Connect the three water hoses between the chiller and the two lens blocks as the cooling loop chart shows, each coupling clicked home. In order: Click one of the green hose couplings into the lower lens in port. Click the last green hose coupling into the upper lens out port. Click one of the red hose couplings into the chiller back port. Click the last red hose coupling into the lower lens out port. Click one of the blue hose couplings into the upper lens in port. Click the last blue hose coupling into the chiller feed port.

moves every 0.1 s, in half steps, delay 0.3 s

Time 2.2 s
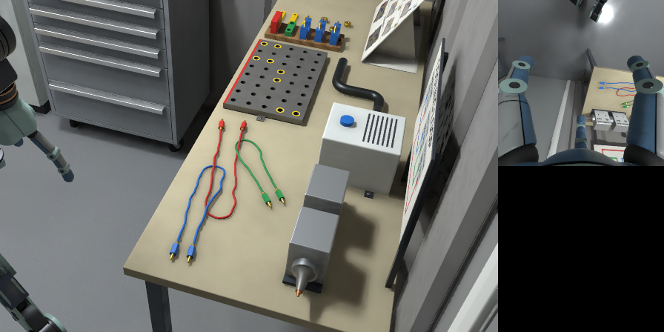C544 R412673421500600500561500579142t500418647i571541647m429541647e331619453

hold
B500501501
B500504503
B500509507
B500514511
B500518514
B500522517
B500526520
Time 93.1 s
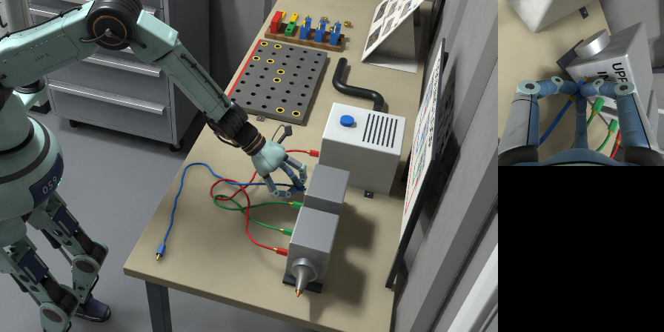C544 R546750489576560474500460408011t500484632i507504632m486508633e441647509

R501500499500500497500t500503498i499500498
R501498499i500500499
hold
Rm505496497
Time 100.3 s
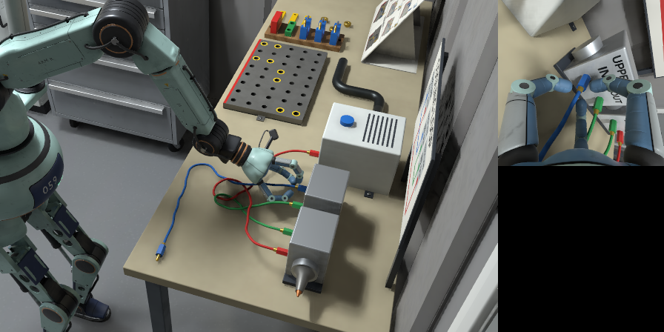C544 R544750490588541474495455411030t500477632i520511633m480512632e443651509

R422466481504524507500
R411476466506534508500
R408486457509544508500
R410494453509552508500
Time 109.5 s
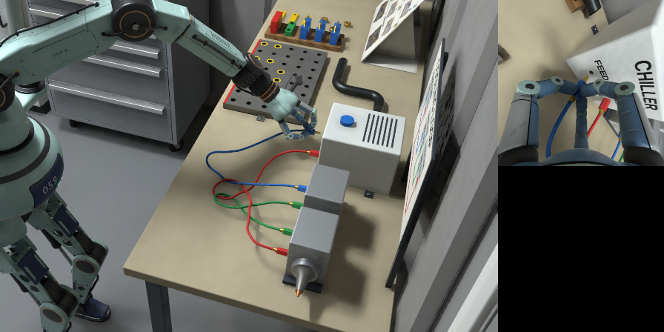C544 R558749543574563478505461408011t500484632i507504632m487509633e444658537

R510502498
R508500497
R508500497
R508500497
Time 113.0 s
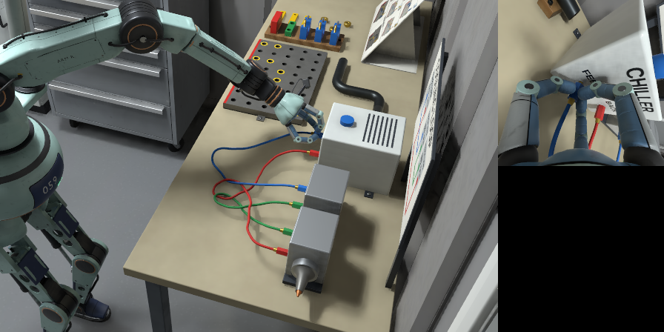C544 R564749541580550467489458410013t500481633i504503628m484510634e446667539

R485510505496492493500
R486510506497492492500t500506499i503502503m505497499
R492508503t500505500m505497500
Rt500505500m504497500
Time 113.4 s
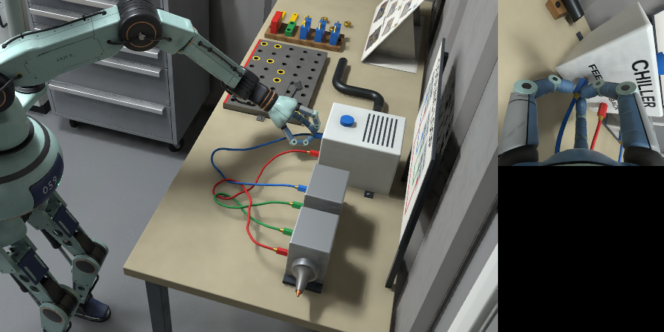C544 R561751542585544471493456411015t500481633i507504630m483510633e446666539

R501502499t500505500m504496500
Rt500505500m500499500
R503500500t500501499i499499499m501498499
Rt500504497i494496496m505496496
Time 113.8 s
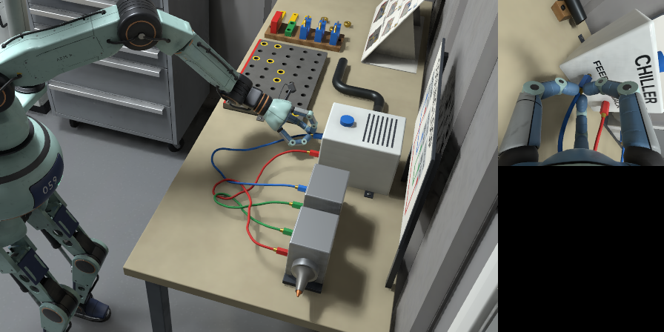C544 R560752543588540474494455411008t500489633i510506633m489507633e446665539

Rm506495496
hold
Rt500504497m506495496
R504496498t500505497i497498498m507494495
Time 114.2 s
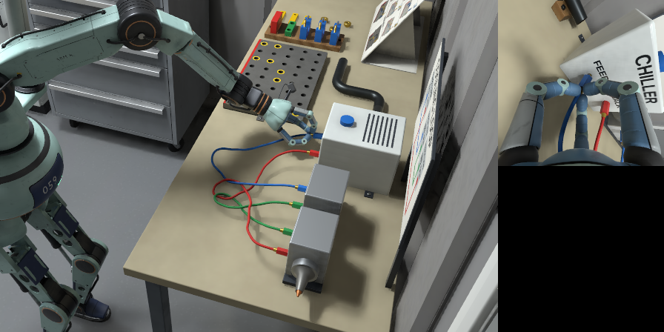C544 R560752543588541474494455411004t500491633i508504631m490507633e446666539

R506490500i496498498m508494495
R508490497t500506496i496498497m508493494
R513494495i495497497m509493494
R517496494t500507495i494497496m510493493
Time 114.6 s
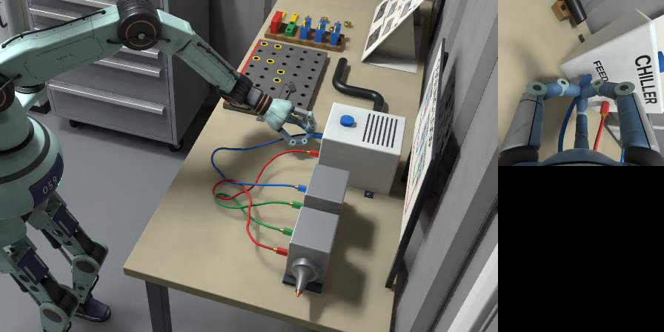C544 R560751543587541474494455411003t500491633i506503630m490507633e446665539

R521498492
R525498491t500509495i493496495m511492492
R528498491
R529500489t500510494i493496495m513492491
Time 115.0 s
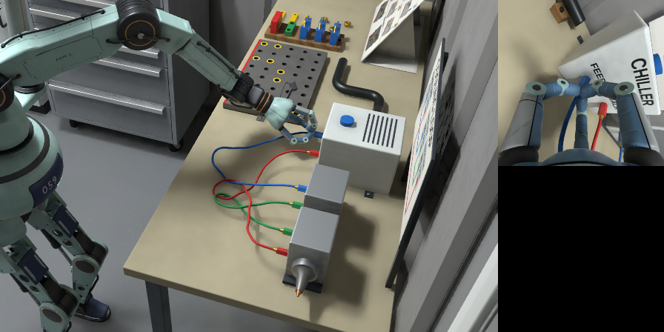C544 R561750543587541474495455411003t500491632i506503630m490507632e446665539

R527500489i492495494m514491490
Rt500511493m515491490
hold
R513498495t500512493i491494494m516490489
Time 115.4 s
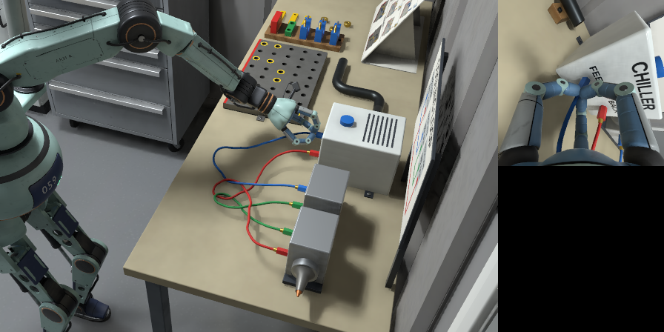C544 R562750543587541474495455411003t500490632i505503628m489507632e446667539

R501498499
R496498499t500513491i490494492m517490487
R492500500t500514490i489493491m518489486
hold
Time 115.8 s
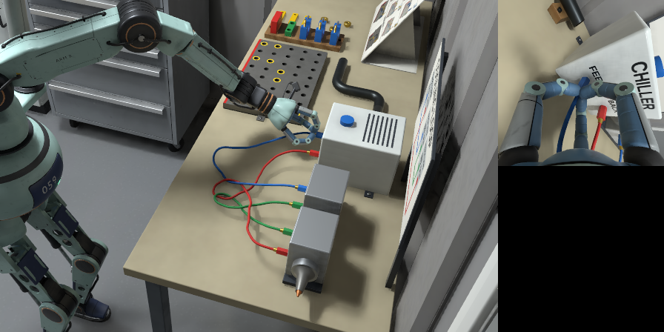C544 R562750542587541474494455411003t500490633i505503629m489507633e446666539

R494500500
Rt500514489i488493489m518489484
R496498502
hold
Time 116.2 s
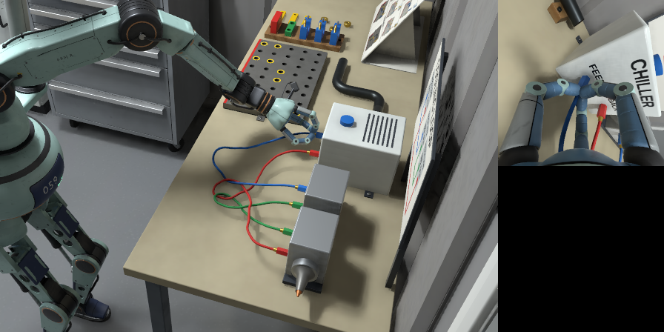C544 R561750542588540474494455411002t500491634i505503630m490507634e446666539

hold
Rt500512490i490494491m516489486
R499500501t500502495i499499497m506495493
Rt500491500i511506502m494502498
R496498502t500487500i515508503m490504499
Rt500486501m488505500
R496498502t500493500m492504501
Rm497502500
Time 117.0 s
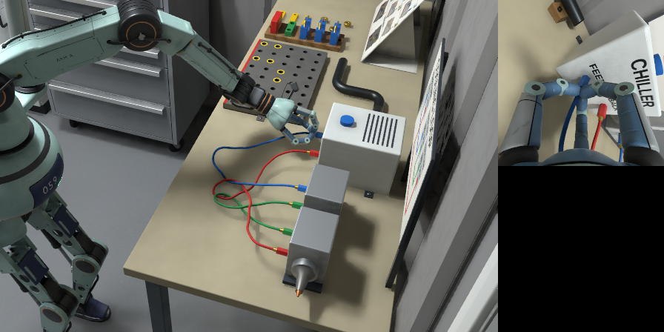C544 R561750542588540474494455411009t500487632i509505630m489507632e446665539

hold
Rm501500500
hold
R500498500
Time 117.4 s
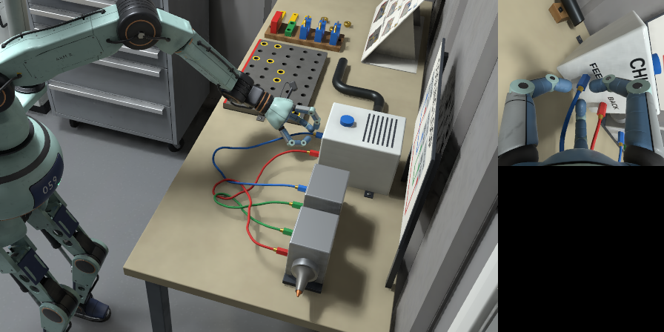C544 R560750543588541474494455411030t500477633i520511633m479512632e446665539

R493490502
R482478505t500494500i505503500m495503500
R466464507t500489504i515509510m485509511
R453450505500500503500t500485509i515509510m485509511
R441440502502500507500t500487510
R432434499503500511500
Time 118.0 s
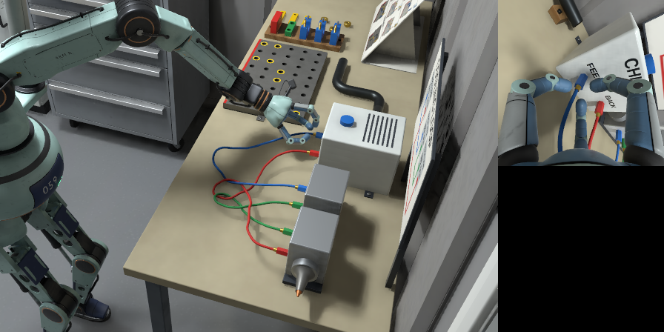C544 R559748543588540474494455411032t500476633i521512633m479512632e445662539

R425434495503500514500t500496503
R425436492503500517500t500499500
R430442492505502515500t500500499
R436448492505502515500i500500501
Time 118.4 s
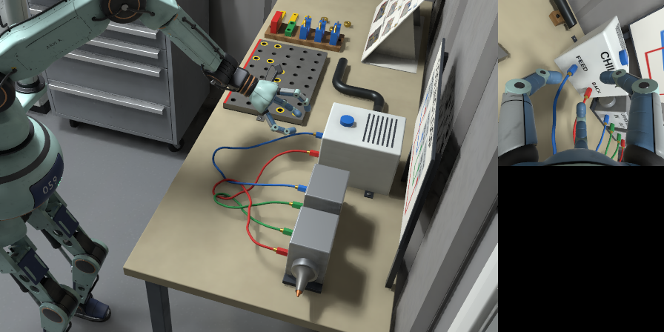C544 R545734544586545475497456410066t500459644i535520643m465521643e433640537

R449458493503500511500
R463470495502500507500
R476482496500502506500
R484488496
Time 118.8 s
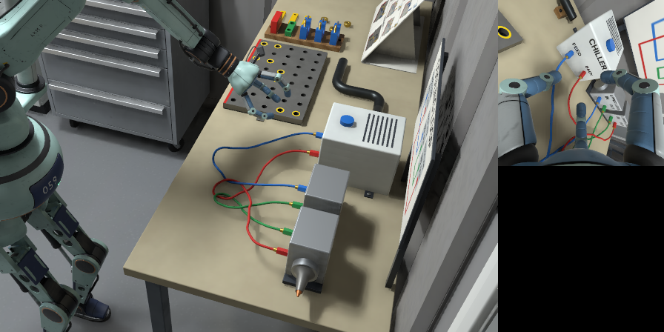C544 R531723542581554476501458409066t500459643i536521643m465521643e424628534

R491492497501500501500
hold
hold
hold
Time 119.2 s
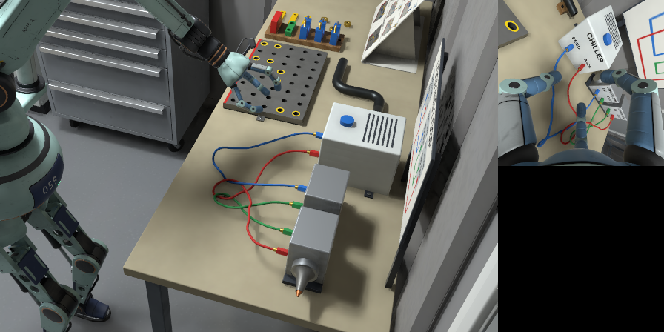C544 R525718541579557476503459409066t500459643i535520644m465521643e418622531

hold
hold
hold
hold
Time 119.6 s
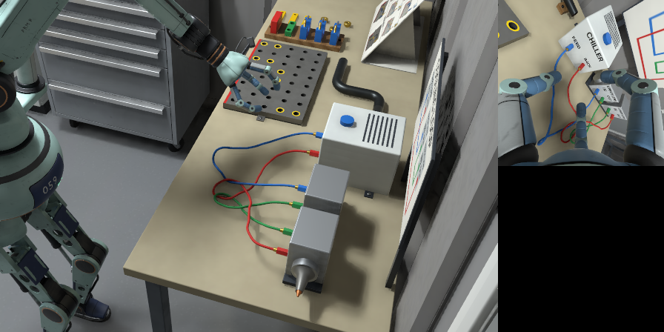C544 R525718541579557477503459409066t500459643i535520644m465521643e417621531

hold
hold
hold
hold
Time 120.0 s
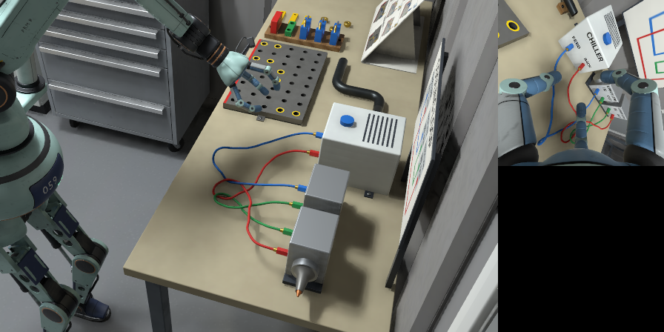C544 R525718541579557477503459409066t500459643i535520644m465521643e417622531

hold
hold
hold
hold
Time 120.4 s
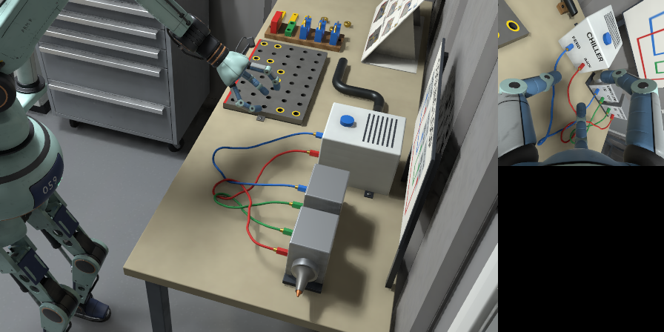C544 R525718541579557477503459409066t500459643i535520644m465521643e417622531

done
